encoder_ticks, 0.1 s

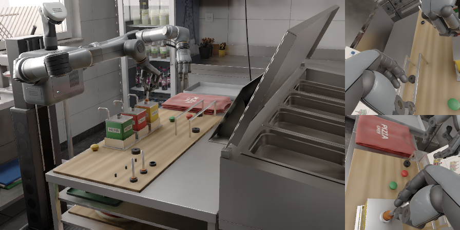R joints 94 44 -71 103 97 -62 23, 521 100 210, -17 -4 -99, 50 86 -12, 0, tips 17 37 123, 24 53 124, 6 51 124, -13 42 58. L joints 83 80 -66 92 118 -66 -25, 624 254 241, -1 0 -100, -57 82 0, 36, tips 17 -21 124, 26 -73 124, 6 -73 124, -13 -40 67. Torso joints 632. Base. Camera 1389 -1451 649, -41 86 -31, 90 43 -2
3123,2544,1238,3215,3157,1341,2311,0,17,37,123,24,53,124,6,51,124,-13,42,58,2993,2958,1302,3097,3392,1296,1758,36,17,-21,124,26,-73,124,6,-73,124,-13,-40,67,632,0,0,2048

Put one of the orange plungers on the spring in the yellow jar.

3116,2574,1229,3273,3104,1376,2344,0,18,43,122,24,50,124,6,48,122,-13,42,58,2993,2958,1302,3096,3392,1296,1758,36,17,-21,124,26,-73,125,6,-73,125,-13,-40,67,632,0,0,2048
